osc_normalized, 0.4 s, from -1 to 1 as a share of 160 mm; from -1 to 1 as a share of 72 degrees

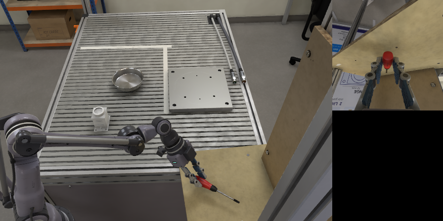R 442 -253 53, 14 -56 -82, 97 24 0, 24. Camera 51 -515 895, 47 49 -74, 70 -72 -3

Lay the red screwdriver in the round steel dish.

[0.311, 0.420, 0.284, -0.020, -0.008, 0.140, 0.61]
